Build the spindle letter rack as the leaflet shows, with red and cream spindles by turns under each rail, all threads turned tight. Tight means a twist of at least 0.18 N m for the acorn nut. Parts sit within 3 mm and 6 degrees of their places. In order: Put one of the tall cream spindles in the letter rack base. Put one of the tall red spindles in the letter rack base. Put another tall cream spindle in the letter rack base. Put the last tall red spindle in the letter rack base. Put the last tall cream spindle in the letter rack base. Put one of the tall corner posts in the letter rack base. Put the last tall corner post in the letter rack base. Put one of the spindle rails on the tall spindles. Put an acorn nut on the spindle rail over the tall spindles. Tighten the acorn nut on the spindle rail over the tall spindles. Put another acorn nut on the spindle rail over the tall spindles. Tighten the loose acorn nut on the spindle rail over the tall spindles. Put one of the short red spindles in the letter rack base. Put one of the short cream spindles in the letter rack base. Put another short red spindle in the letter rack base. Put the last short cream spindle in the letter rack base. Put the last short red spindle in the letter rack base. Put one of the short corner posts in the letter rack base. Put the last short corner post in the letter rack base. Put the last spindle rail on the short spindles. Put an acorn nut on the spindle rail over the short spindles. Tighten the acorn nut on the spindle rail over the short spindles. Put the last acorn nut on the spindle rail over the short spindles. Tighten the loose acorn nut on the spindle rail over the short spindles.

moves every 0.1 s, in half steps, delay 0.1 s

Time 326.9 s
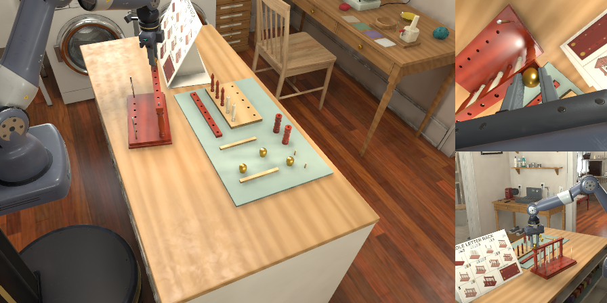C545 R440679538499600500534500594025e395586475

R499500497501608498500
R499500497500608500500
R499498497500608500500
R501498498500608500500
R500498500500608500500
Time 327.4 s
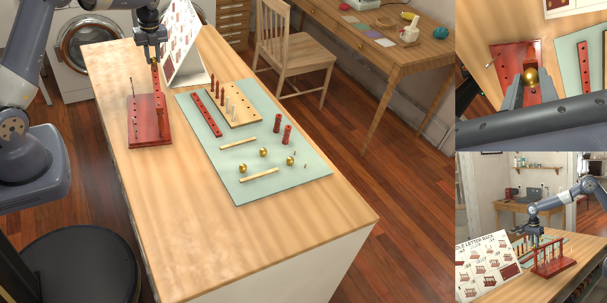C545 R440679538499600500596501529025e395586475

R500498500501610498500
R501500498501608498500
R501498498501606498500
R501498498501608498500
R501498498501610498500
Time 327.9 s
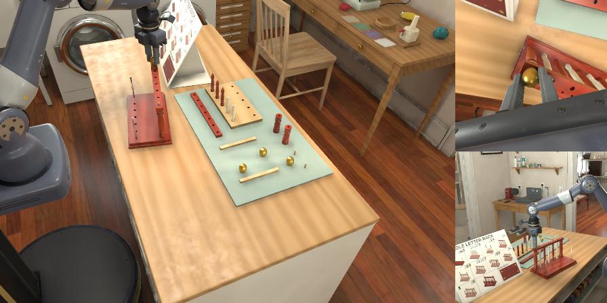C545 R440679538499600500573501432025e395586475

R501498498499608497500
R501498498498608499500
R501498498500610500500
R501498498501608498500
R501498498499608497500
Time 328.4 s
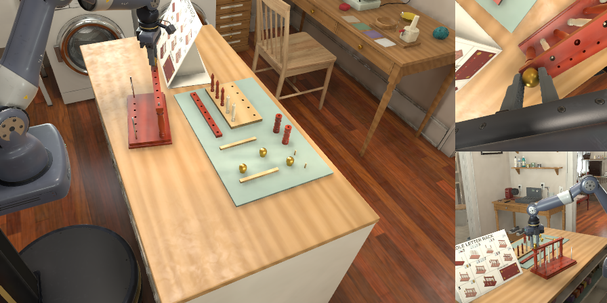C545 R440679539499600500478500402025e395586475

R501498498499608497500
R501498498501610498500
R501498498501608498500
R501498498501608498500
R501498498501606498500
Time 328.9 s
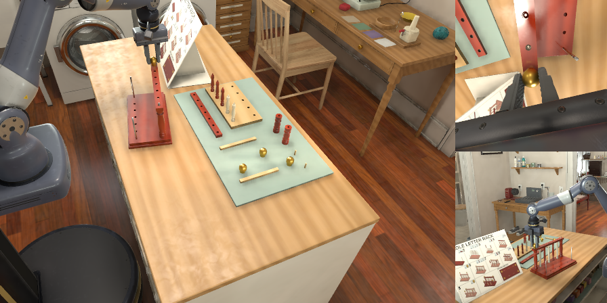C545 R440679539499600500405499469025e395586475

R501498498501600498500
R499498497501576498500
R499498497501536498500
hold
hold
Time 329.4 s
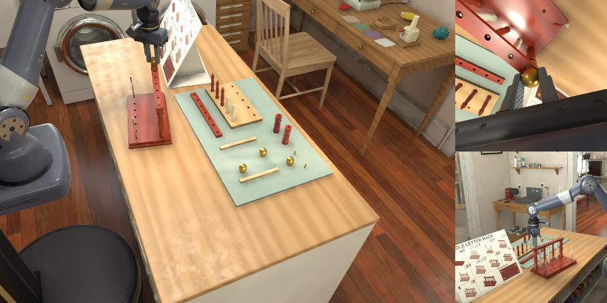C545 R440679539499600500406499533025e395586475

R499498497498500499510
R499498497498500499506
hold
hold
R499498497503492499500
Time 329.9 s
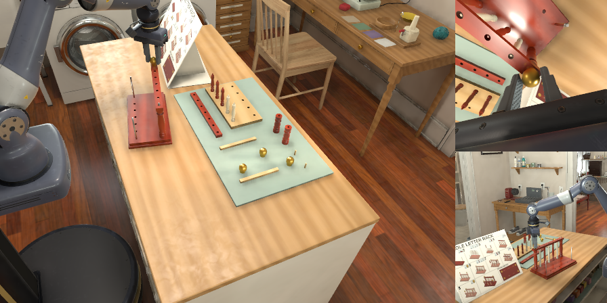C545 R440679539499600500406499533031e395586475

R499498497502458501500
R500498496500422500500
R500500496500402500500
R499498497500396500500
R499498497500394500500
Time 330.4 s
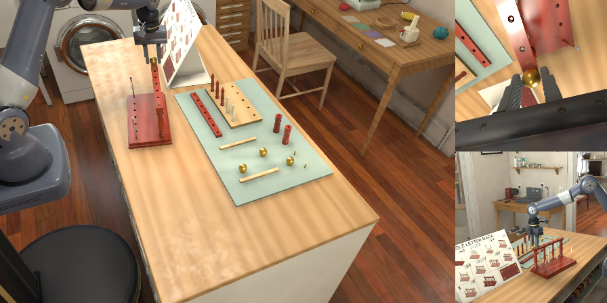C545 R440679539500600500404500473031e395586475

R499498497500390500500
R499498497499394502500
R499498497499394502500
R499498497502390501500
R499498497502392501500
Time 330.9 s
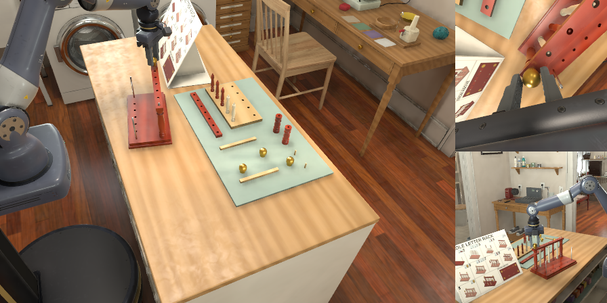C545 R440679539500600500485500401031e395586475

R499498497500394500500
R499498497500390500500
R499498497500392500500
R500498496500392500500
R499498497499392502500
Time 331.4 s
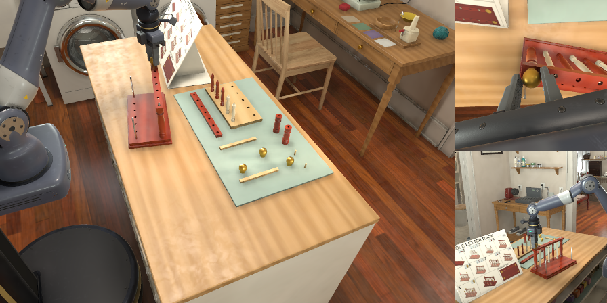C545 R440679539500600500571500429031e395586475

R499498497499394502500
R499498497500394500500
R499498497500392500500
R499498497500390500500
R499498497502390501500
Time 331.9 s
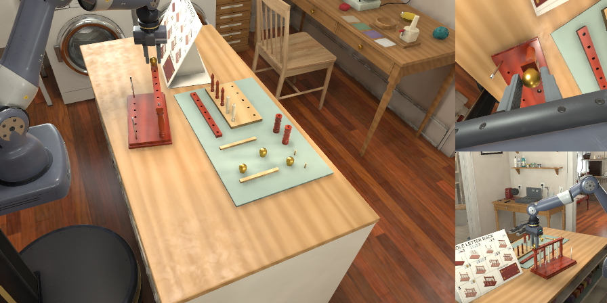C545 R440679539500600500597501524031e395586475

R499498497502390501500
R500498496500394500500
R499498497500392500500
R499498497500392500500
R499498497500390500500
